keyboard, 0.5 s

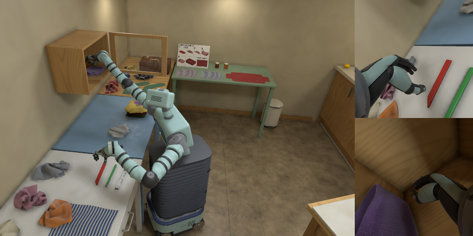R -695 777 2013, -37 86 36, -76 -50 41, 14, tips 14 49 97, 18 76 105, 4 76 105. L -424 1085 1179, -12 99 6, 89 14 -44, 42, tips 13 -12 105, 18 -67 105, 4 -67 105. Base. Camera 1227, 3 54 84, 100 -5 0

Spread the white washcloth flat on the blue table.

R> d9 r4 s3 q1 z24 thumb -2 -36 8 index 0 -10 0 middle 0 -10 0
